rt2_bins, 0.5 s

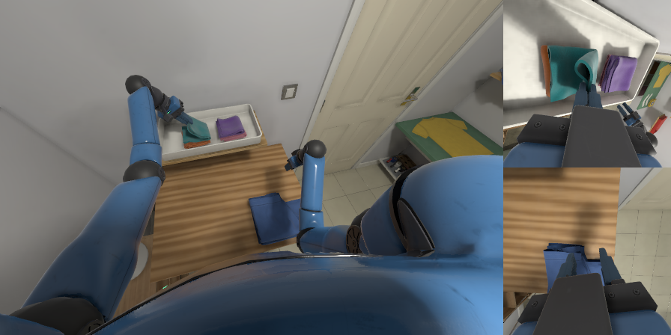R 491 -327 1063, 34 6 -94, 18 -98 0, 45. L 739 106 1230, 12 -47 -87, 0 -88 48, 6. Base. Camera 98 -18 1749, 53 -14 -84, -26 -97 0

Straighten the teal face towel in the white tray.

0 128 128 128 128 128 128 132 128 142 114 95 134 123 239 128 128 128
